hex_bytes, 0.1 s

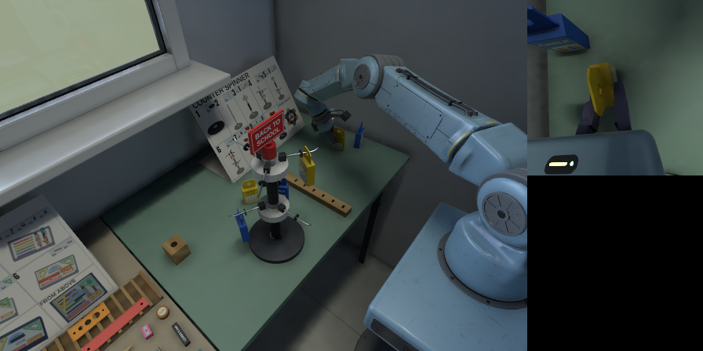R 200 689 896, 46 87 -19, -38 0 -92, 18. Base. Camera 738, -6 69 72, 100 8 0

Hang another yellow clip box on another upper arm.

8198007D4800800800FED800800800
